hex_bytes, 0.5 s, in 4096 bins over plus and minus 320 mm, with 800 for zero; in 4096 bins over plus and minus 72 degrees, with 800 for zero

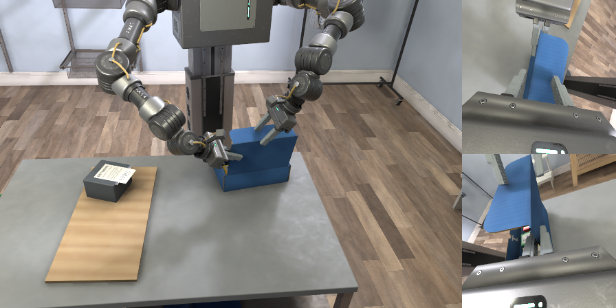R 45 708 1005, 79 47 41, 32 25 -91, 7. L 119 635 1019, -55 83 7, -26 -25 93, 52. Base. Camera 876, 2 57 82, 100 -4 0

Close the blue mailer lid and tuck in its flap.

8007FB7FF80B7FF7FA9307EA8068267FD7F27FC86E800800800
